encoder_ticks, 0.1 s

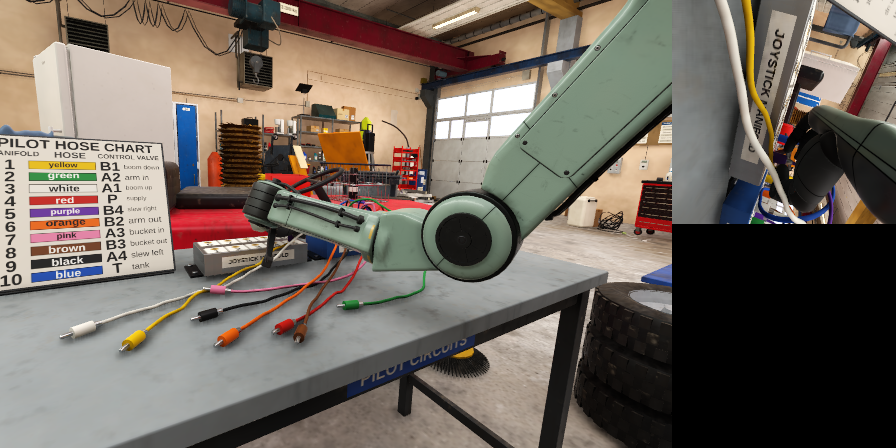R joints -12 28 68 -66 -55 -3, 803 -57 928, 20 -90 -38, 98 19 6, 11, tips 22 34 129, 23 78 131, 8 52 90, -13 48 79. Torso joints 650. Camera 133 435 1100, 71 -68 -18, -69 -73 4
1910,2371,2823,1296,1422,2012,11,22,34,129,23,78,131,8,52,90,-13,48,79,650

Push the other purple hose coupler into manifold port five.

1895,2372,2844,1303,1399,1994,11,23,35,129,23,77,131,8,52,90,-13,48,80,650
